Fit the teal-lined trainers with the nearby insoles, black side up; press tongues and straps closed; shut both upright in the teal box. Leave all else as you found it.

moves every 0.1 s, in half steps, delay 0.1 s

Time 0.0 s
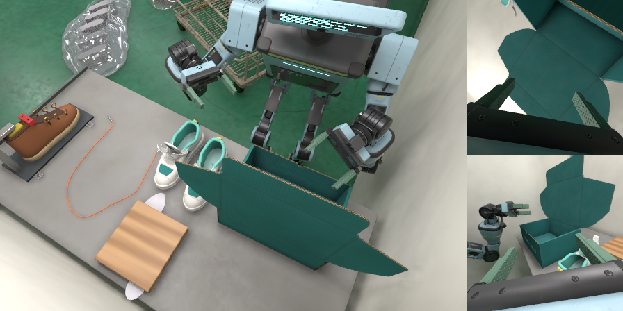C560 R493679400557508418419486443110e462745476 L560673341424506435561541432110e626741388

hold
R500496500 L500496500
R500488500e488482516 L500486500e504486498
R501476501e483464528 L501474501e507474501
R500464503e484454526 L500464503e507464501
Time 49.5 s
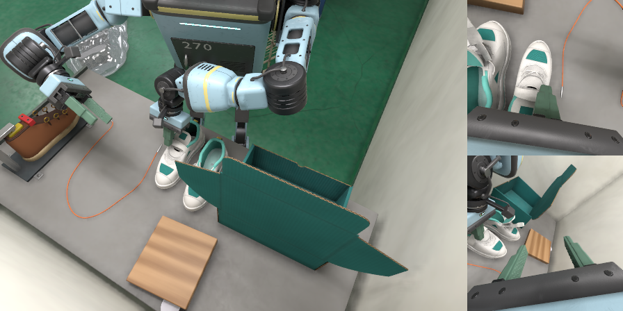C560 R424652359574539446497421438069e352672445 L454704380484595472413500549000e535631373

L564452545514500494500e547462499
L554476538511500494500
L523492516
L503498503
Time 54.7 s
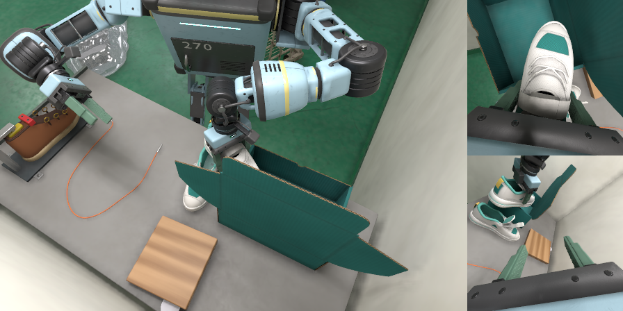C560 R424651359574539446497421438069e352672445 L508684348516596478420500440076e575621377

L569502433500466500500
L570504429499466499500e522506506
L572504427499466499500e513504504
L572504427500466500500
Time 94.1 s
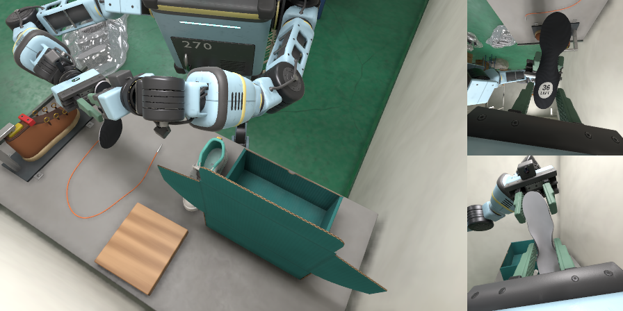C560 R432642357576500435436483426034e346660454 L433626361427550547437478426043e528635374

hold
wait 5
R500500500500500500536
hold
hold
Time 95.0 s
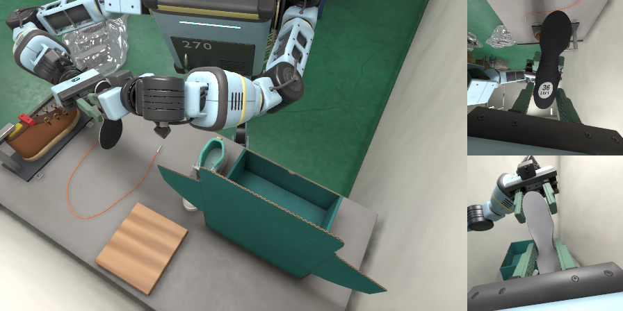C560 R432642357576500435436483426054e346660454 L433626361427550547437478426043e528635374

hold
hold
hold
R489502509499498504500 L504496496
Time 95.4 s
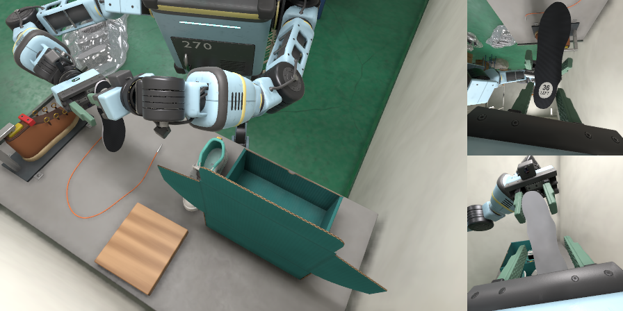C560 R432642357576500435436483426070e346660454 L433626361427550547437478426043e528635374

R470506524494496513500 L514492488
R466510526487494523500 L522490488497504500500
R478514515482490535500 L528496493493510499500
R490516502477486544500 L536508503486520495500
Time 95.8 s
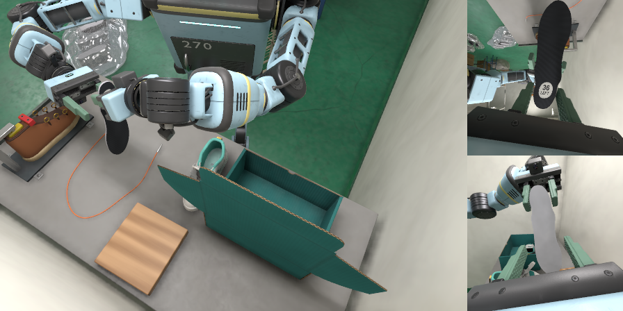C560 R426644362578508438444466425070e345660460 L437625359429551548434476429043e529633374

R496518496475486548500 L546524512474532490500
R497520494474486549500 L553532522467538489500
R498520496474486549500 L558536528465540487500
R498520493474486549500 L562538530467540489500
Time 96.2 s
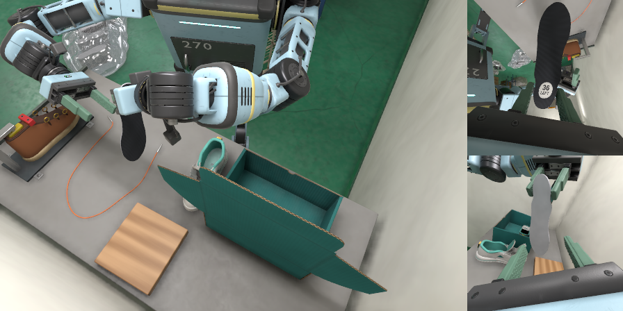C560 R425648361579525444471435430070e346661454 L448631363447568551416469455043e532632374

R498522490474486552500 L565542532470536489500
R498522490474484552500 L570546536471530487500e562506489
R497520492476484551500 L574550543474526487500e579504491
R497520492474486549500 L577552549478522488500e579512493
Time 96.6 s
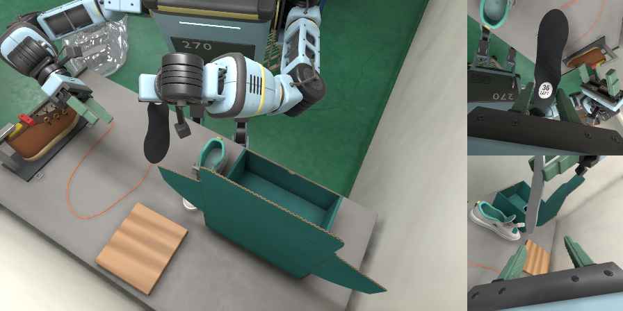C560 R425653359572544446508418443070e348661447 L463641371465582545406470483043e545634371

R495518490473486551500 L576554553481518488500e575518498
R495520490473486551500 L573556553483514490500e579504502
R494518489473486551500 L569554555484512491500e574502505
R494518489476486551500 L568554556487510491500e564514507
